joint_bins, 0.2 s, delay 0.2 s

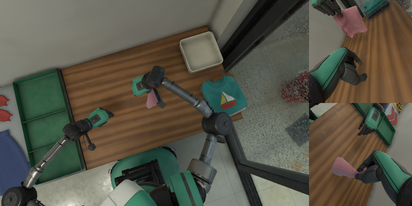R joints 85 47 -54 97 90 -97 -44, 519 -191 219, 12 -31 -94, 5 95 -31, 1, tips 14 32 126, 17 51 125, 7 45 63, -10 43 56, -22 42 51. L joints 77 53 -76 115 86 -46 -14, 467 37 90, 5 -16 -99, -35 92 -16, 18, tips 15 -24 124, 15 -70 125, 7 -43 74, -10 -41 66, -22 -39 60. Torso joints 203. Base. Camera 301 -155 1164, 16 -5 -99, -32 -95 0

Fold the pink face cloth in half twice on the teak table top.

128 128 128 128 128 128 128 0 128 128 128 128 128 128 128 128 128 128 128 128 128 128 128 128 128 128 128 128 128 128 46 128 128 128 128 128 128 128 128 128 128 128 128 128 128 128 128 128 128 128
